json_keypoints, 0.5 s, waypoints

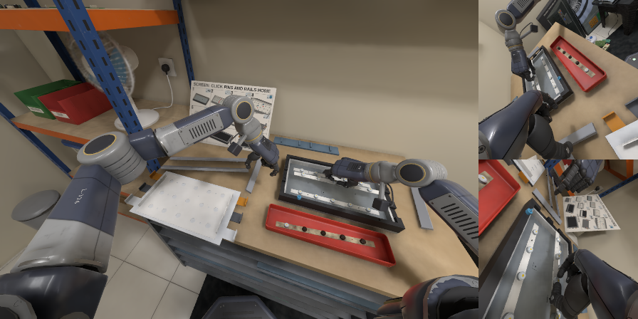R 485 -371 52, 33 -17 -93, 64 76 9, 3, tips 18 34 106, 18 59 108, 6 45 65, -10 43 57, -22 41 52. L 498 -91 108, 19 12 -98, 29 94 17, 47, tips 15 -4 123, 15 -90 124, 6 -44 74, -10 -40 66, -21 -39 59. Base. Camera 116 -5 515, 73 -2 -68, -3 -100 0
{"right": {"points": [444.9, -351.4, 163.5, 477.9, -380.0, 51.1, 492.4, -362.7, 53.2], "thumb": [17.7, 33.9, 105.9], "index": [18.3, 58.5, 107.9], "middle": [6.5, 44.5, 65.1], "ring": [-10.3, 42.7, 57.5], "little": [-22.1, 40.8, 52.2]}, "left": {"points": [475.8, -105.1, 225.3, 508.2, -59.1, 114.1, 488.5, -122.6, 102.6], "thumb": [15.2, -4.2, 122.9], "index": [15.1, -89.6, 123.7], "middle": [6.4, -43.7, 74.3], "ring": [-10.2, -39.8, 66.3], "little": [-21.3, -39.0, 59.3]}, "base": [0.0, 0.0, 0.000]}

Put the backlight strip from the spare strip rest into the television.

{"right": {"points": [444.2, -351.5, 137.6, 477.6, -378.9, 25.3, 490.4, -363.6, 27.1], "thumb": [18.0, 36.2, 104.9], "index": [19.4, 54.6, 106.0], "middle": [6.5, 44.6, 65.1], "ring": [-10.5, 42.1, 58.1], "little": [-21.8, 40.8, 52.2]}, "left": {"points": [476.4, -105.1, 225.0, 508.7, -59.2, 113.7, 489.0, -122.6, 102.2], "thumb": [15.3, -4.9, 122.9], "middle": [6.4, -43.7, 74.4], "ring": [-10.2, -39.9, 66.3], "little": [-21.0, -38.9, 59.4]}}
